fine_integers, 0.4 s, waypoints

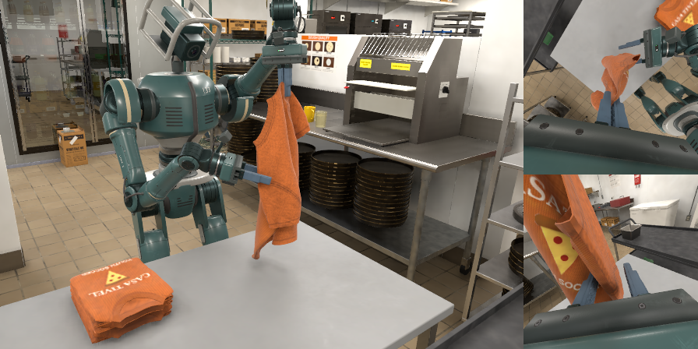R 565 16 309, 55 80 -25, 82 -57 1, 45. L 536 91 527, 10 0 -99, -86 -51 -9, 3. Base. Camera 1443 -591 675, -79 53 -32, 55 83 2
56480,1645,30896,-18672,-9943,-14600,4544,53607,9060,52728,-26840,15299,-1421,256,0,0,0

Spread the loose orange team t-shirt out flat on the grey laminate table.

56478,1642,30901,-18673,-9945,-14601,4544,53599,9059,52754,-26854,15282,-1428,0,-12,-9,0
